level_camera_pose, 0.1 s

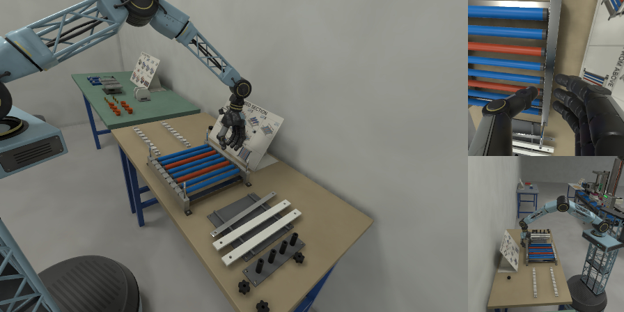R 30 540 951, -9 99 -8, 76 12 64, 29, tips 0 -27 176, 30 25 178, 0 25 178, -30 25 178. Base. Camera 1519, 6 53 84, 99 -10 0
R508635488491599492576512564029t500500500i500500500m500500500r500500500 B500500500

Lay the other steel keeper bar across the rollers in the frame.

R512628476492599491568512572029m500501500r500499500
